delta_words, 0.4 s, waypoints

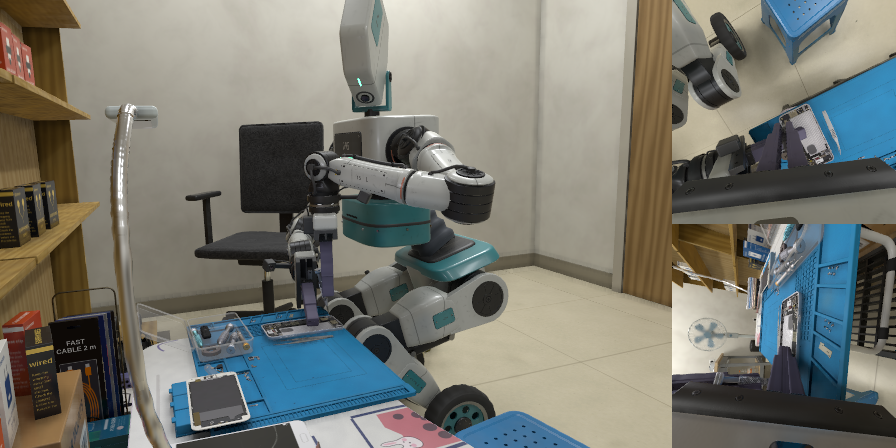R -61 354 997, 14 35 -93, -5 94 34, 0. L -27 301 1029, 0 100 0, 3 0 -100, 9. Camera 373, -1 16 99, 100 3 0

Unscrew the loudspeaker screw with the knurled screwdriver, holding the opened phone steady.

R down 2 tipaway 0 L right 0 cw 50 close 9
